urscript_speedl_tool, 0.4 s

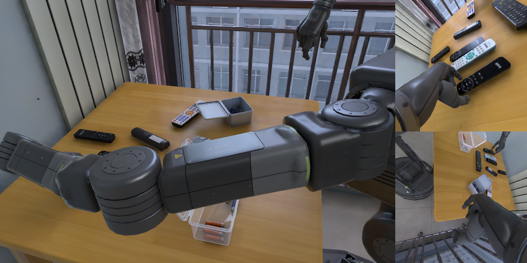R 368 384 971, 21 97 16, -77 26 -59, 41, tips 15 8 117, 15 85 118, 6 43 74, -10 40 66, -21 39 59. L -330 550 553, 0 100 0, -18 0 -98, 30, tips 15 -16 124, 15 -78 126, 6 -43 74, -10 -41 65, -21 -39 59. Base. Camera 573, -3 58 82, 100 5 0

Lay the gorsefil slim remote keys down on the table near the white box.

speedl(in_tool([0.000, 0.000, 0.000, 0.00, 0.00, 0.00]), a=5) # right
rq_move(145) # right
set_thumb([0.000, 0.000, 0.000]) # right
set_index([0.000, 0.000, 0.000]) # right
set_middle([0.000, 0.000, 0.000]) # right
set_ring([0.000, 0.000, 0.000]) # right
set_little([0.000, 0.000, 0.000]) # right
speedl(in_tool([0.001, 0.001, -0.053, 0.00, 0.00, 0.00]), a=5) # left
rq_move(176) # left
set_thumb([0.000, 0.000, 0.000]) # left
set_index([0.000, 0.000, 0.000]) # left
set_middle([0.000, 0.000, 0.000]) # left
set_ring([0.000, 0.003, 0.002]) # left
set_little([0.000, 0.000, 0.003]) # left
set_base([0.000, 0.000, 0.000])
